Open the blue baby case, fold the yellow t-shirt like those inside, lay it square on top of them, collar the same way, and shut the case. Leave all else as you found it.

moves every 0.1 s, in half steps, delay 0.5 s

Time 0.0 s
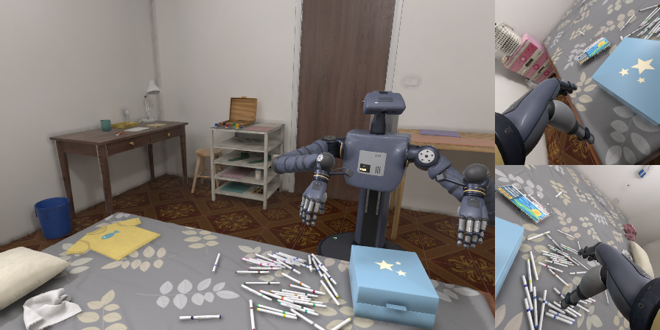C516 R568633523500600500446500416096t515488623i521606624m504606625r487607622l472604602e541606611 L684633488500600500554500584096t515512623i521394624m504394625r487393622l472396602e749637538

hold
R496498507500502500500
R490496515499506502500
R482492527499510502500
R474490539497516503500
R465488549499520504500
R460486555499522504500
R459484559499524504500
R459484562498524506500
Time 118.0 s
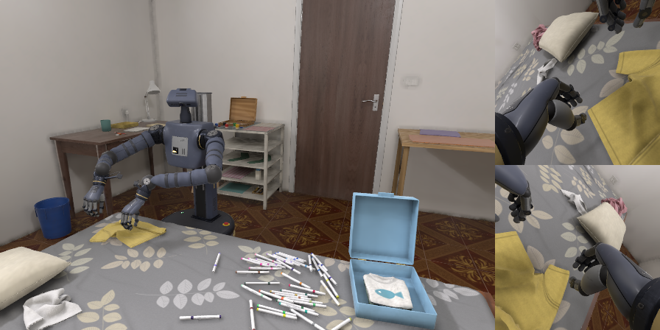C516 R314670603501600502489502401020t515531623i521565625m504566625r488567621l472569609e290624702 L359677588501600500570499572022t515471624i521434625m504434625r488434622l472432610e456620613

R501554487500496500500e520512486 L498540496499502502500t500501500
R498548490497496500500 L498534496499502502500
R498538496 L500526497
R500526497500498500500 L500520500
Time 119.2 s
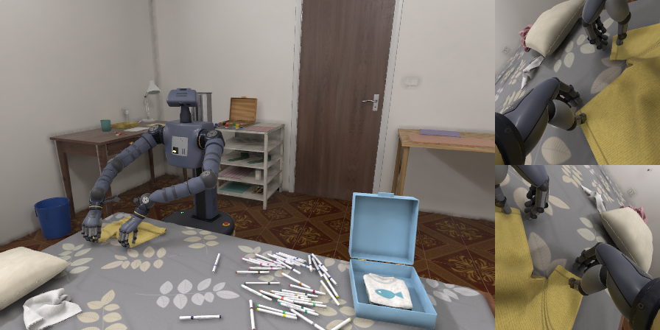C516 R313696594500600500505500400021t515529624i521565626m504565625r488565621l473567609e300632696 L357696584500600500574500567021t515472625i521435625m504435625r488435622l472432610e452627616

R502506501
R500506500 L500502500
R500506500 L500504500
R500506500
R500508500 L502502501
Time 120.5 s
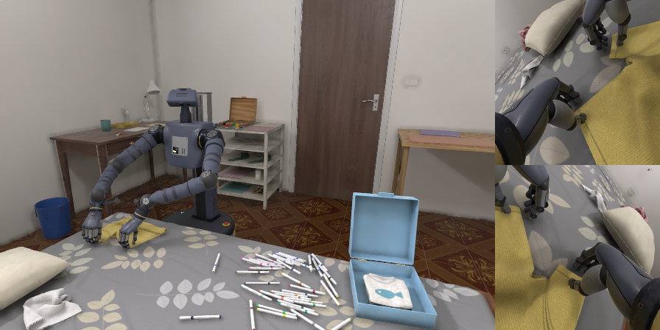C516 R313698594500600500505500400021t515529624i521564625m504565625r488563621l473565609e301633696 L357698584500600500574500567020t515470624i521435625m504435625r488437622l472435609e451627616

R502504501t503522489i499487495m500493498r500497500 L500502500t502486494i500508497m500505499
Rt504527486i499485493m500491497 L500504500t504471484i499517493m501509496r500503500l500504500
Rt503523488i499485494m500494498l500498500 L500504500t503479489i499512495m500507497r500503500l500503500
R499506502t504515493i499487495m500496499r500498500l500498500 L500504500t502490495i500509497m500503499
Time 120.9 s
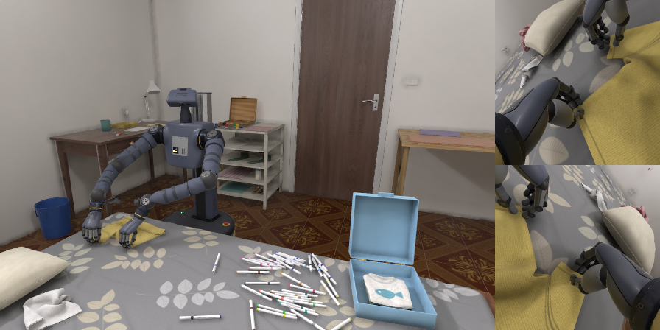C516 R313699594500600500505500400002t516541621i521556623m504561624r488559621l473561609e301633696 L357698584500600500574500567000t516456620i520442623m504440624r488440622l472437609e451628616

R499508502t503508497i499490497m501496499r500498500l500497500 L501506498t502495498i500507498m500501500r500502500l500502500
Rt503502500i500493498m501498500r500497500 Lt502499501i500505499m500500501r500502500
Rt502499502i500495499l500498500 Lt501503502i499503499m500499501l500502500
Rt502497502i500496499m500499500 Lt501503502i500502500m500499501r500502500
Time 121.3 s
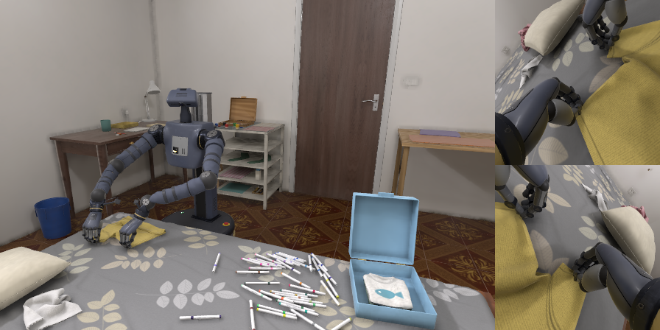C516 R313699594500600500505500400000t514549618i521556624m504557623r488556621l473559609e301633696 L357699584500600500575500567000t515450618i520444623m504444622r488442622l473441609e451628616

Rt502495503i499498500m500499500r500501500l500501500 Lt501503502i500501500
Rt501489504i500503501m500501501r500503500l500503500 Lt501501501i500502500l500501500
Rt502497502i500499500m500499500r499500500l500499500 Lt502493497i500505498m500502499
Rt503507498i500496498m500498499r500498500 Lt502489495i499507497m500504499r500501500
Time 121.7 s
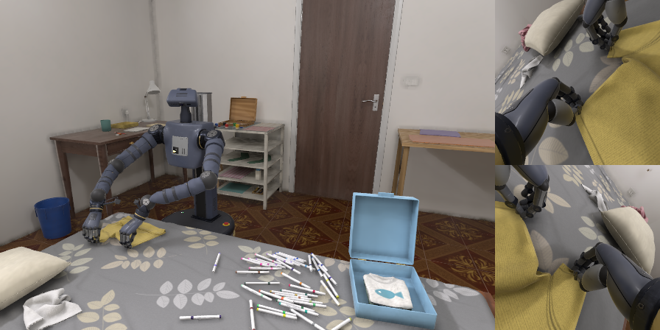C516 R313699594500600499505499400000t514547620i521555624m504558625r488553621l472555609e301633696 L357699584500600499574501567000t515453620i521444624m504444623r488445622l472443609e451628616

Rt503510497i499494498m500497499 Lt502491496m500503499
Rt503512495i499493497m500497498 Lt503489495i499508497m500503499
Rt504518492i499488496m500495498 Lt505480489i499514494m500505498
R499508502t504523488i499486494m500494497 Lt505475485i499517493m501507497
Rt506532480i499480490m501491496 Lt506473483i499519491m501508496l500501500
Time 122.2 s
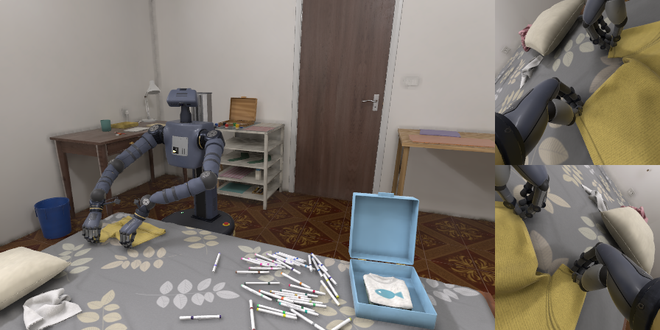C516 R313698594500600499505499400000t514543622i521555625m504557625r487554621l472556609e301633696 L357699584500600499574501567000t515453621i521445624m504444623r488446622l472445609e451628616

Rt507533479i499479489m501490495r500499500l500499500 Lt507473483i501520491
Ri499479489 Lt507473482i500521490r500501500l500501500
Lm500509496r500502500l500501500
R500502500500500500500i499478489m500489495r500499500l500499500 L500502500500500500500t501510506i499499502m499499502r500503500l500503500
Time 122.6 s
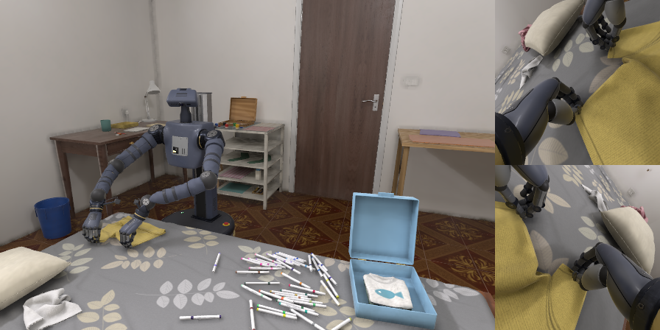C516 R313698594500600499505499400000t514546621i521554625m504556624r488552621l472554609e301633696 L357699584499600500575501567000t513449619i519445624m504447623r488447622l472445609e451628616

Lt501509506i499501502m500501502r500505500l500505500
Rt507530480 L500502500t501507505i499502501m500502502
Lt501501502i499505499m500505500
Li499507499m500506500
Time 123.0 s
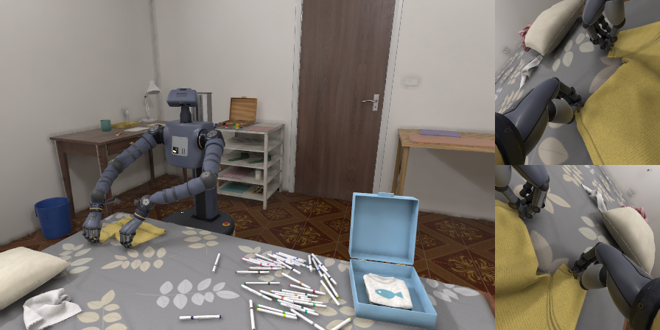C516 R313699594500600499505499400000t514548621i521554624m505556624r488552621l472554609e301633696 L357699584500600499574501567000t515447619i522446624m504446623r488447622l472446609e451628616

Rr500499500 Lm500506499
Lt501499500m501503499
Lt503481492i498515494m501509496
Lt506465481i497524489m502513493
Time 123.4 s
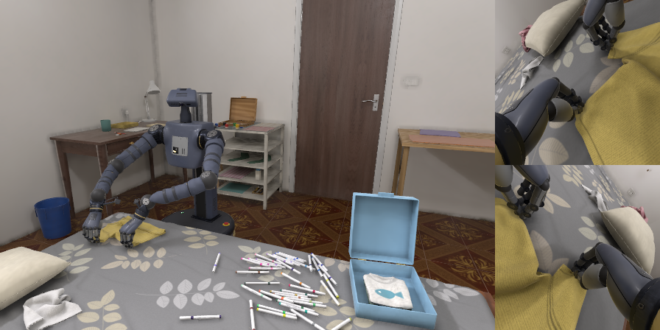C516 R313699594500600499505499400000t513551619i521553624m503556625r488551621l472553609e301633696 L357698584499600499575501567000t514453624i522445626m504448626r488453622l472451609e451628616

Lt508457473i496529485m502516491
hold
L503504500
L502500501
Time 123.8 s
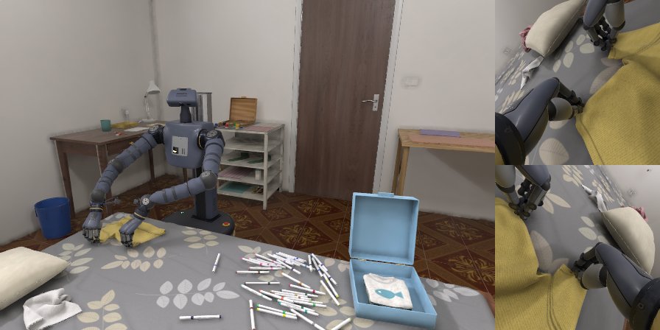C516 R313698594500600499505499400000t513551619i521553624m503556625r488550621l472553609e301633696 L356698584499600499575501567000t514453624i522447627m504450626r488453622l472451609e451628616

L502494501
L500488500
L498484499
L498484499
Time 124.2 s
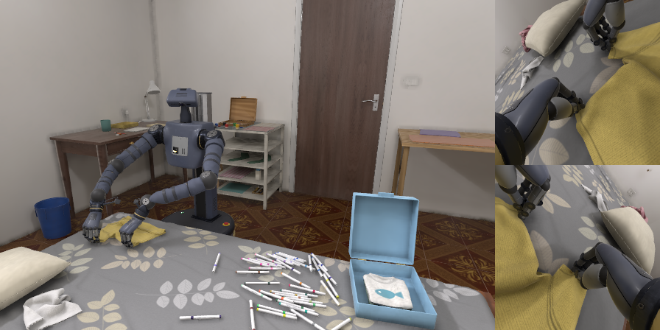C516 R313699594500600499505499400000t513551619i521553624m503556625r488550621l472553609e301633696 L357698584499600499575501567000t514446622i523449626m503451626r488453622l472451609e451628616

L500486500
hold
hold
L498500499t501511502i498500499m501498499r500496500l500496500
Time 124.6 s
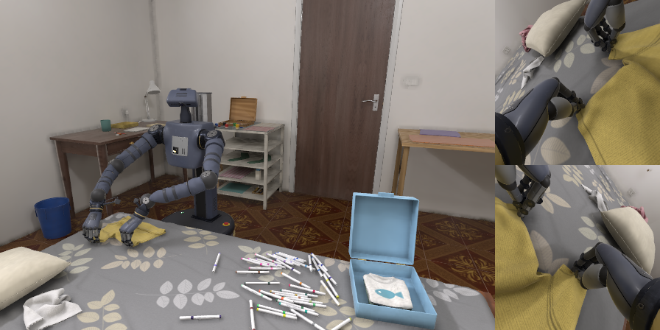C516 R313698594500600499505499400000t513551619i521553624m503556625r488550621l472553609e301633696 L357696584500600499575501567000t514446622i523449626m503451626r488453622l472451609e452627616

Lt500512502i499500500m500498500
Lt500511501i500501500r500497500
Lt500500498i500506498m500502499
Lt499503500i500503499m500499500
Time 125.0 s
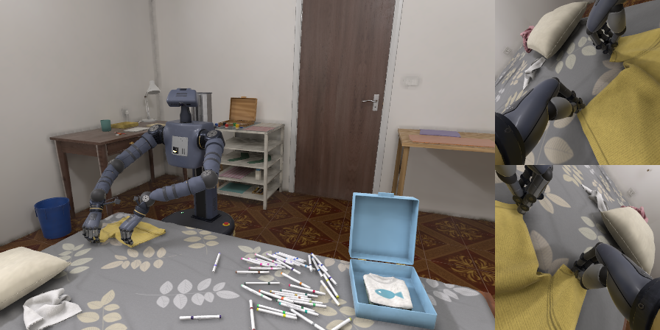C516 R313699594500600499505499400000t513551619i521553624m503556625r488550621l472553609e301633696 L357694584500600499574501567000t514446622i523449626m503451626r488453622l472451609e452626615

Lt499503500m500499500
L502498501500498500500t499504500i501500500m499498500r500499500
L503494505501494498500t499509501i501497501m499495501r500496500l500497500
L506492505501494498500t498515502i500491502m499490502r500492500l500493500
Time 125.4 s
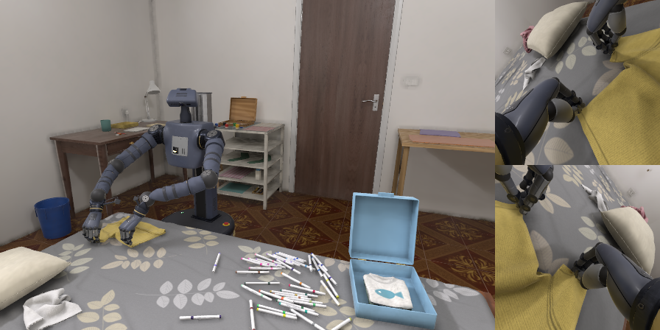C516 R313699594500600499505499400000t513551619i521553624m503556625r488550621l472553609e301633696 L357694584500600499575501567000t514451621i523449626m503451625r488449622l472447609e452626615

L508494507t498521502i500486501m500483502r500491500l500489500
L510498506t500512501i499491500m500491500r500493500l500492500
L509502508t501508501i500492499m501493499r500492500l500492500
L506504505i499496499
L503506505t501502501i499498499
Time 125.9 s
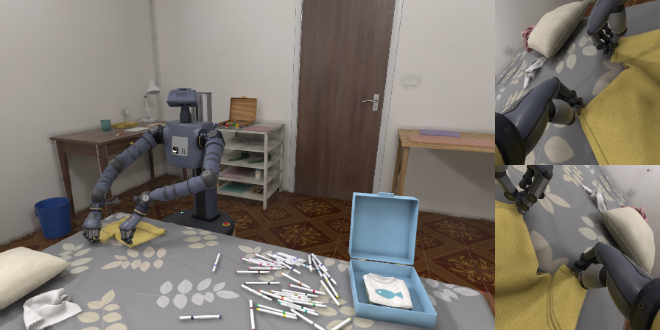C516 R313698594500600499505499400000t513551619i521553624m503556625r488550621l472553609e301633696 L357693585500600500573500569000t514455621i524447627m503448625r488447622l472445609e453626615

L503508503r500499500
L502510501i499500500
L502510501t501499501i499500500
L500510500i499501499m501500500
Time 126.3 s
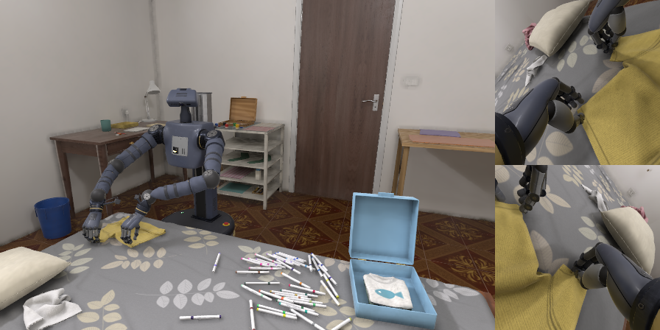C516 R313698594500600499505499400000t513551619i521553624m503556625r488550621l472553609e301633696 L359693586500600500572500569019t513471622i524436627m503436626r488438622l472435609e454626615

L500508500t501499501i499501499
hold
hold
hold
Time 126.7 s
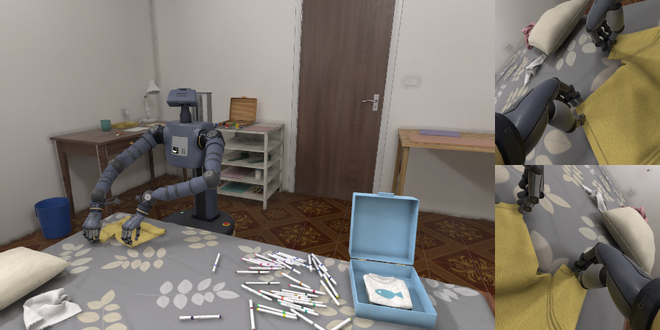C516 R313699594500600499505499400000t513551619i521553624m503556625r488550621l472553609e301633696 L360695587500600500572500569024t514473623i522434626m503434625r488434622l472432609e455627616

L500502500
L500504500
L500506500
L500506500
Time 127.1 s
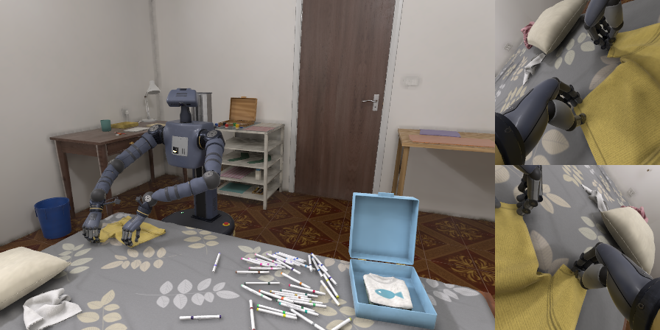C516 R313698594500600499505499400000t513551619i521553624m503556625r488550621l472553609e301633696 L360696587500600500572500569022t515472624i521435625m504434625r488434622l472432609e455628616

hold
L498504499
L498504499
L500504500
hold
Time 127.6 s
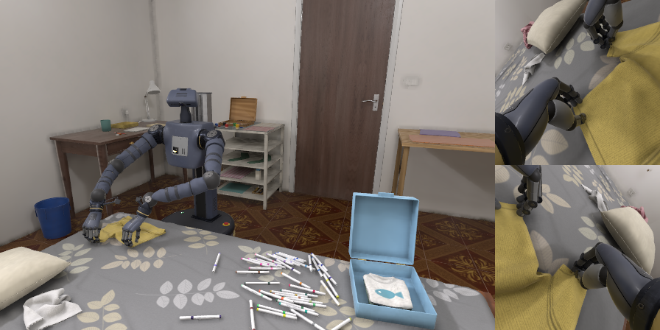C516 R313698594500600499505499400000t513551619i521553624m503556625r488550621l472553609e301633696 L360697587500600500572500569022t515472624i521435625m504434625r488434622l472432609e455628616

L500504500
L500504500t501496499i500501499m500501499r500506500l500506500
L500504500t501488497i500505499m500503499
Lt502480494i500509498m500505499
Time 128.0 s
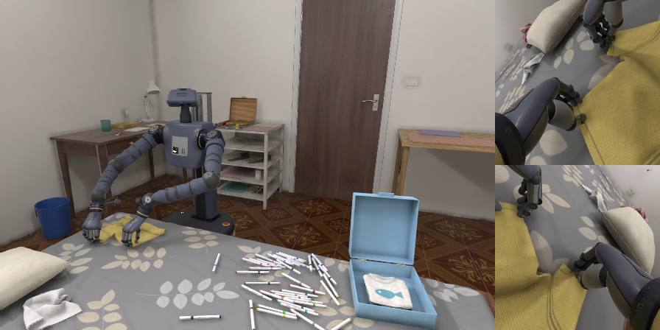C516 R313698594500600499505499400000t513551619i521553624m503556625r488550621l472553609e301633696 L359698587500600500572500569022t515472624i521435625m504434625r488434622l472432609e454628617

L500504500t502478492i499511497m500506498
Lt501487496r500502500l501501500
L502504501t500498500i500503500m500502500r500502500l501502500
Lt500502501i500502500m500500501r500502500
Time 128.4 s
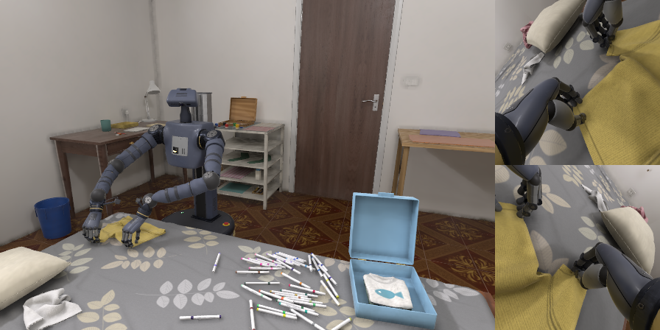C516 R313698594500600499505499400000t513551619i521553624m503556625r488550621l472553609e301633696 L360698587500600500572500569017t515468624i521437625m504435625r488438622l472437609e454629617

L501506498t500504501i500501500r500502500l500503500
Lt500505502m500500501r500502500
Lt500505502i500499501
Lt500505502m500498501
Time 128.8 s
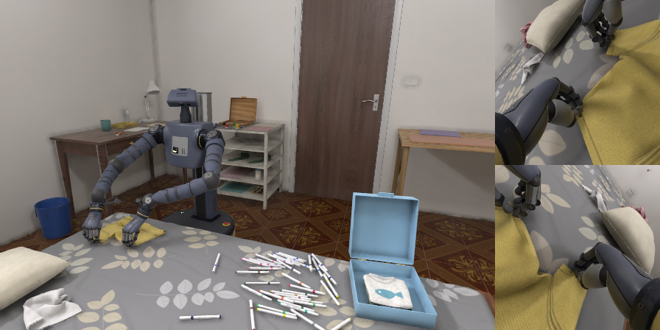C516 R313698594500600499505499400000t513551619i521553624m503556625r488550621l472553609e301633696 L359698587500600500572500569000t516455620i520442624m504441623r488441622l472439609e454629617

L502508501i500498501r500501500l500501500
Lt500503501
Lt500504501i500497501r500498500l500498500
L503506500t499505501r500496500l500495500
Lr500495500l500495500
Lt500500501i500499500r500502500l500502500
Lt501491498i500503499m500501500
Lt502483494i500507497m500503499
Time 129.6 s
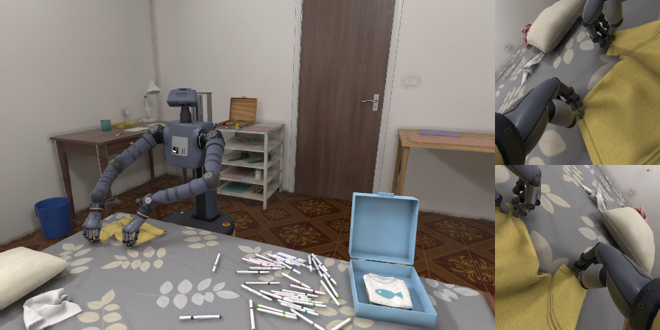C516 R313698594500600499505499400000t513551619i521553624m503556625r488550621l472553609e301633696 L359698587500600500572501569005t516462623i520443624m504441624r488444622l472442609e454629617

Lt502481492i500509497m500504499r500502500l500502500
Lt503479490i500512496m500506498
L502508501t503478489i499513495
Lt504469482i499519492m500507497r500501500l500501500
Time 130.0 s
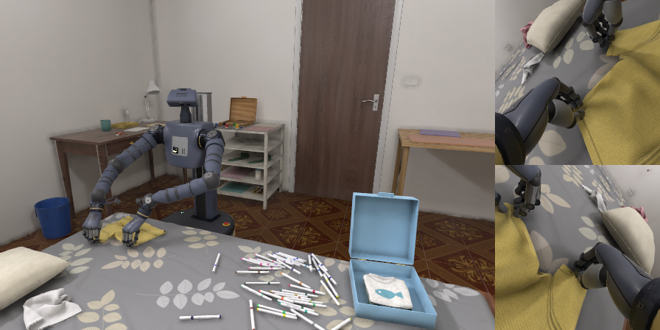C516 R313698594500600499505499400000t513551619i521553624m503556625r488550621l472553609e301633696 L359698587500600500572500569006t515463624i520442624m504441624r488443622l472441609e454629617

Lm500507497
L502506501t505468480i496520491m500508497r500502500l500502500
Li493513493m501509496r500502500
L500506500t503484489i495509496m501509497r500502500l500502500
Lt503487492i496509496r500502500
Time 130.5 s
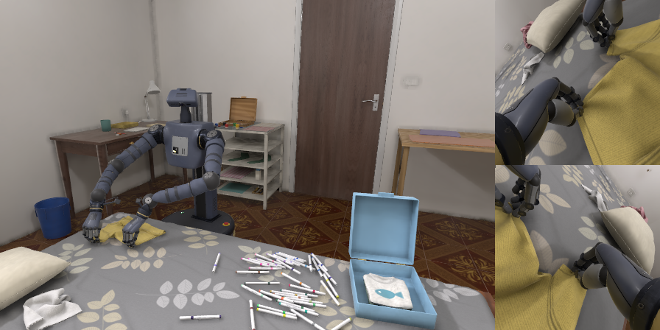C516 R313698594500600499505499400000t513551619i521553624m503556625r488550621l472553609e301633696 L359698586500600500572500569000t516456622i521444624m504444623r488445622l472443609e454629617

L500506500i496510495l501502500
Lt504486491i497512494m501508497r500502500
Lt506486490i498514493
hold
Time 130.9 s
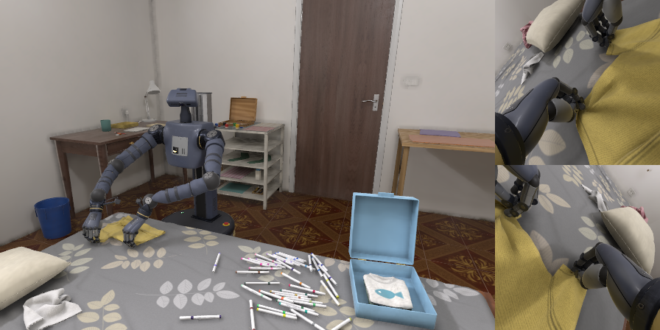C516 R313698594500600499505499400000t513551619i521553624m503556625r488550621l472553609e301633696 L360699587500600500572500569000t516437613i524454620m504447622r488447622l472445609e454629617

hold
R498498499 L503504500
R498496499503500500500 L503502500
R500490500 L504496498l500501500
R500486500 L506490500
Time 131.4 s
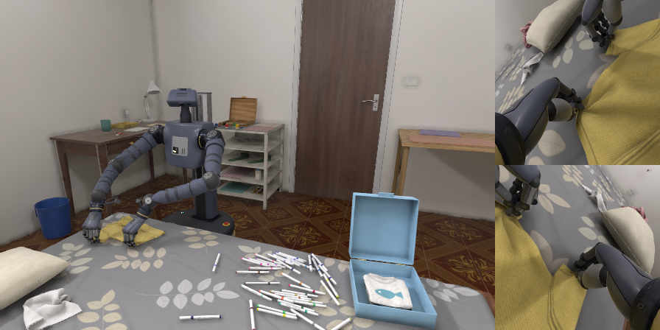C516 R313698594500600499505499400000t513552619i521553624m503556625r488550621l472553609e301633696 L359699587500600500572500569000t514437614i521453622m503448623r488450622l473447609e454629617

R497484503t508527482m502488494 L506486500
R497484503 L506486500
R500486503 L508490497500498500500
R499490504499502502500 L511496494
R498494506 L514498493499498502500
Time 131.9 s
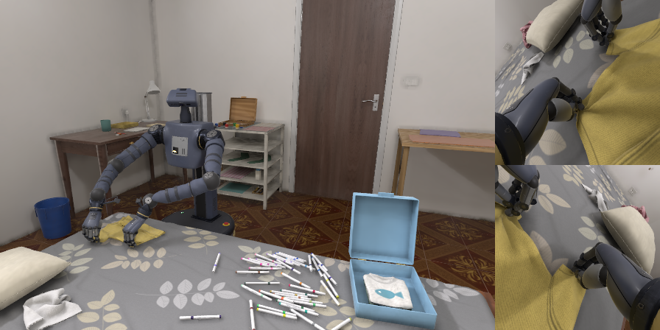C516 R313697594500600501505501400000t512552619i521553624m503556625r488550621l472553609e301632696 L360698587500600500572500569000t514437614i521453622m503447623r488450622l473448609e455629617

R499494507499504502500 L517498493499496502500
R500494506497504500500 L515498495499496502500
R502494507496504502500 L512498495496496502500
R501492508496502502500 L510498498496498502500
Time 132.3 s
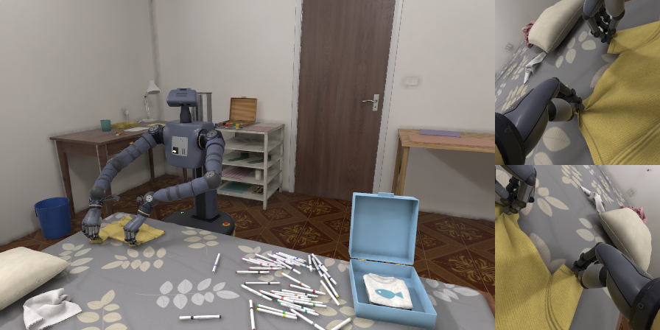C516 R313694595500600500505500400000t513553619i521553624m504557625r488550621l472553609e300632696 L362696586500600500572500570000t514437614i521453622m503447623r488450622l473448609e456628616

R502488510496502502500t509521486i499487493m500484492 L507496501495500503500
R506482511493504505500l500499500 L505492504493500505500
R508478512490504505500 L505490504490500505500
R506484508 L503494503
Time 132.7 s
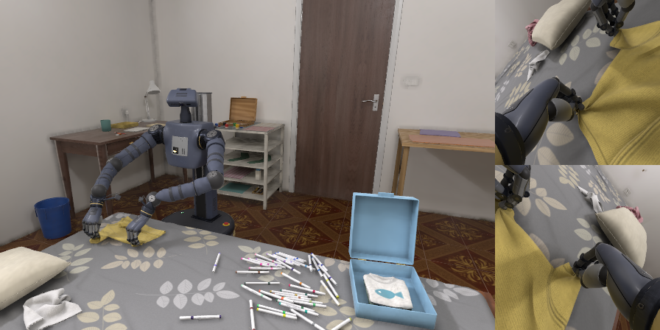C516 R313693596499600498502498400000t512557616i520546621m505560627r488550621l472553609e297632699 L365695585499600498570502571000t514437614i521453622m503447623r488450622l473448609e460628617

hold
hold
R500502497503496500500 L500500500
R500502494504492498500t507515490i499490495m501485492r500501500l500501500
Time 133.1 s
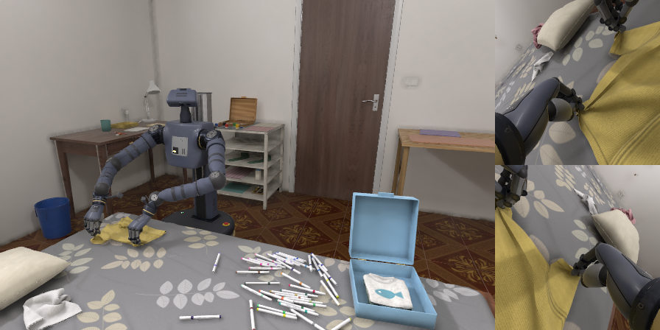C516 R314689599496600493500493400000t512558616i520546621m503561627r488550621l472552609e295632703 L366694585496600493570508571000t514437614i521453622m503447623r488450622l473448609e463629617

R501506490507492498500t504493502i501505500m501496496r499509501l499507500
R502510489508494497500t502473509i502518503m501505499r500515501l500515500
R502512489507498495500t501468509i502519503m501507499r500511500l500513500
R499512492507500495500i502519504m500505499r500509500
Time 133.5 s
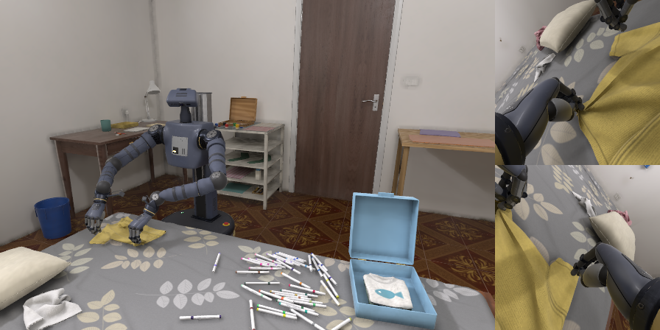C516 R314689599496600493501493400000t512558616i520546621m503561627r488550621l472552609e295632703 L366694585496600492570509571000t514437614i521453622m503447623r488450622l473448609e464629618

R501512493i500508501l501505500
R501514496t501496500i499503501
R501516498
R500514500t501500499i499500500
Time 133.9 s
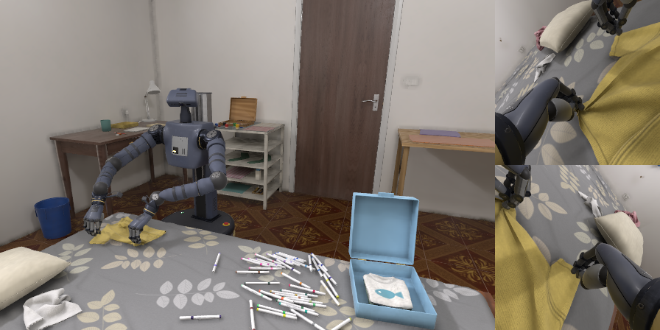C516 R314691597499600498505498400008t513539623i523559624m504564626r488563622l472564609e297631699 L366694585496600492570509571000t514437614i521453622m503447623r488450622l473448609e464629618

R500512500t501501499i499499500
R500512500i499499500
R500508500
hold
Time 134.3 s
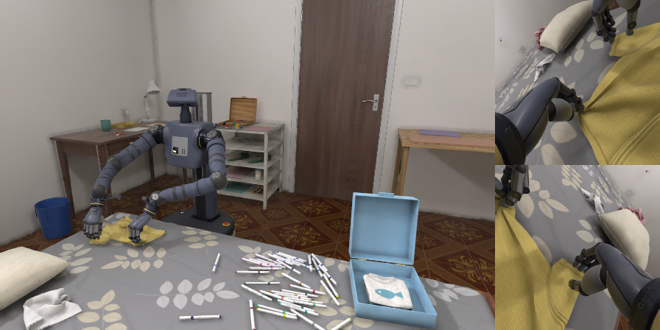C516 R314694596500600500505500400026t514526625i522568625m504566625r487567622l473569609e299632697 L366694585496600492570509571000t514437614i521453622m503447623r488450622l473448609e464629618

hold
hold
R500502500
R500504500
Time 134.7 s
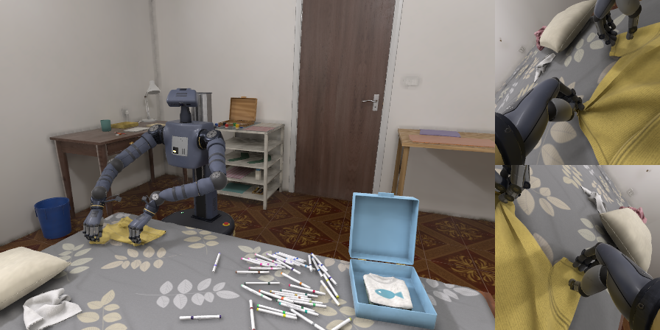C516 R314696596500600500505500400024t515527624i521567625m504566625r487567622l473569609e300633697 L366694585496600492570509571000t514437614i521453622m503447623r488450622l473448609e464629618

R500504500
R499504502
R500504500
R500506500
R502506501
R502506501
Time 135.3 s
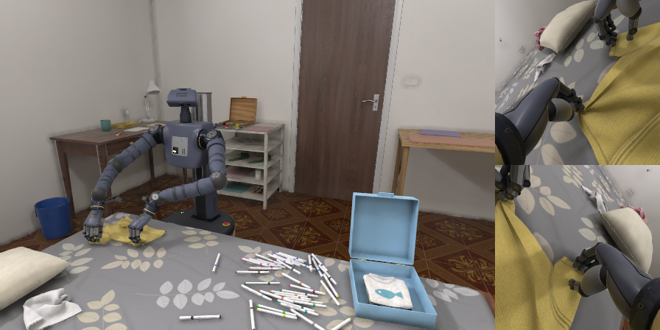C516 R314696595500600500505500400024t515527624i521567625m504566625r487567622l473569609e300633697 L366694585496600492570509571000t514437614i521453622m503447623r488450622l473448609e464629618

R500506500
R500508500t500499500r500498500l500498500
R500508503t501510498i500495499m500498500r500494500l500494500
R500508506t502522494i499489497m500495499
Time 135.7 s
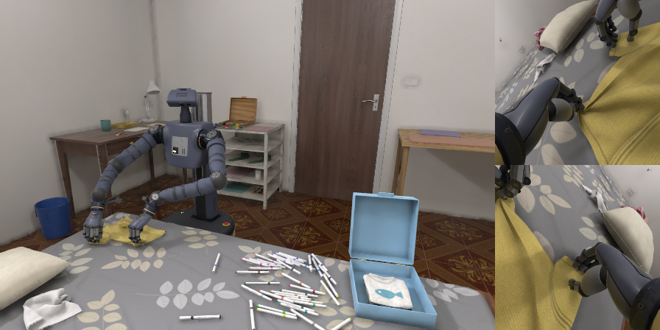C516 R314698596500600500505500400024t515527624i521567625m504566625r487567622l473569609e300633697 L366694585496600492570509571000t514437614i521453622m503447623r488450622l473448609e464629618

R500508506t504535486i499481494m501491497
R499508507t505534482i499479492m501489496r500498499l500498500
Rt503521488m500491497r500497500l500497500
R499504507t503513493i500486495r500496500l500496500
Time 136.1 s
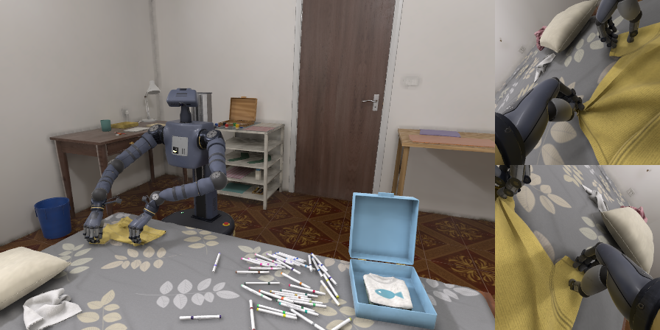C516 R314698596500600499505499400023t515528624i521566625m504566625r487565622l473567610e300634697 L366693585496600492570509571000t514437614i521453622m503447623r488450622l473448609e464629618

R499506507t503511495i500487496m500496500r500496500l500496500
R499508507t503509496r500496500l500496500
R499510507t502508497i499488496r500496500l500496500
R499512507t502506498i499489496
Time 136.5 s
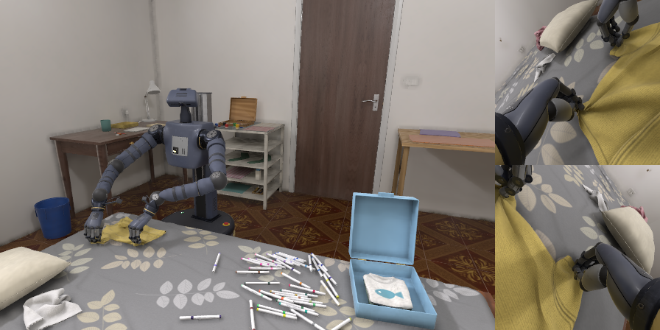C516 R314699596500600499505499400000t516552616i520557623m504556622r487560622l472562609e300634698 L366694585496600492570509571000t514437614i521453622m503447623r488450622l473448609e464629618

R499512510t502505498
R499512510t502508496i499487495m500496499r500498500l500499500
R499512510t503513493i499484494m500495498
R499512510t504518489i498481492m500493497
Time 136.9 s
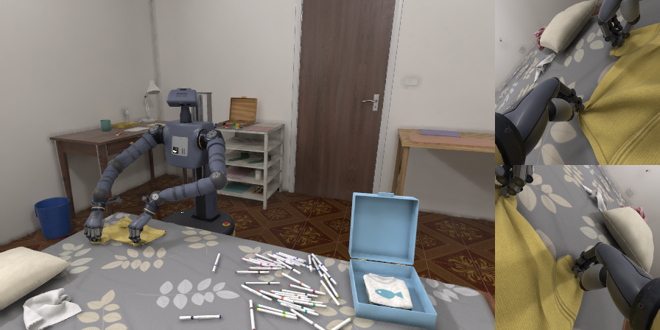C516 R314698597500600499504499400000t516552617i521557624m504555623r487555622l472557610e300634699 L366694585496600492570509571000t514437614i521453622m503447623r488450622l473448609e464629618

R499512510t505523486i498479491m501492497l500499500
R496512510t505523485i499477489m501492496
Rt506524484r500499500l500499500
Ri500476489m500491496l500499500
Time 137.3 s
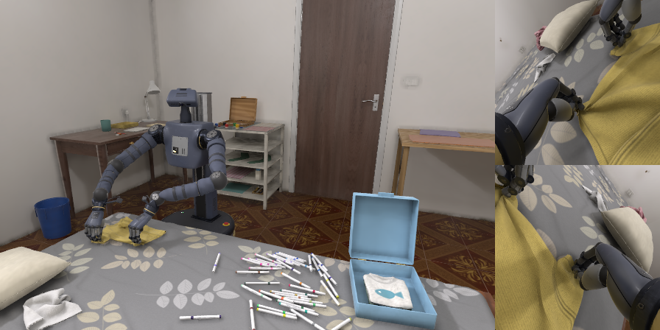C516 R314698598500600498505498400000t516552618i522556624m504554623r487553622l472555610e299634699 L366694585496600492570509571000t514437614i521453622m503447623r488450622l473448609e464629618

hold
R500500500500500500500t500489507i499502501m500499502r500495500l500495500
Rt500490507m501499502
Rt500492505m501497501
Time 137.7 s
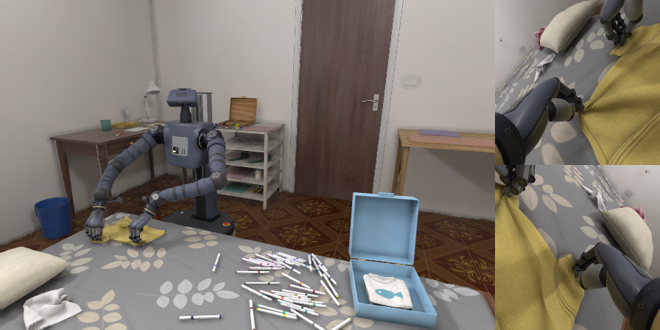C516 R314698598500600498505498400000t516553618i522556625m504553623r487552622l472554610e298634700 L366694585496600492570509571000t514437614i521453622m503447623r488450622l473448609e464629618

Rt500497503m500495500
hold
hold
R498496499t501507496i499491497m501496497
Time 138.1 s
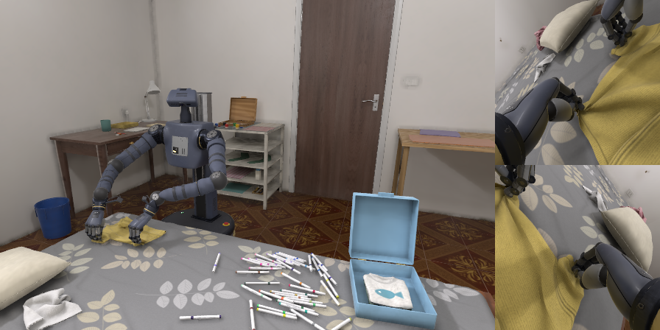C516 R314698598500600498505498400000t515550621i521558626m504552625r487548622l472550610e298634700 L366694585496600492570509571000t514437614i521453622m503447623r488450622l473448609e464629618

R498488499t501505497i500492498m501498498r500501500l500501500
R500478497t500494500i500498499m500506500r500508500l499508501
R500472497497500500500t499491501i500498499m500506500r500507499l500508500
R500474497494500500500t499481502i500507500m500514500r499519501l500515500
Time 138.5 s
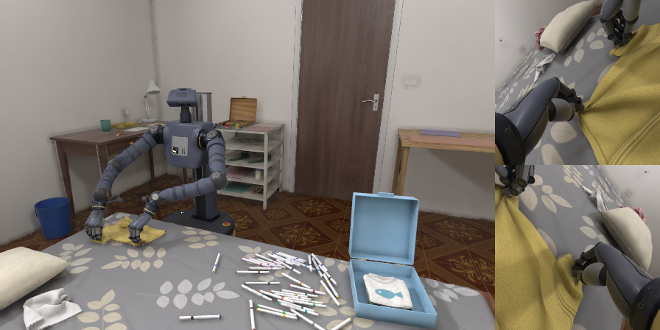C516 R314698598500600498505498400000t515548624i521559626m504549626r487547622l472549610e298634700 L366694585496600492570509571000t514437614i521453622m503447623r488450622l473448609e464629618

R501480498494500500500t499491501i500501500m500505500r500506500l501506499
R501486498t500488500i500508500m500510500r501510500l501509499
R501492498t500489500i500510500m500511500r501510499l500509500
R498496499l500510500
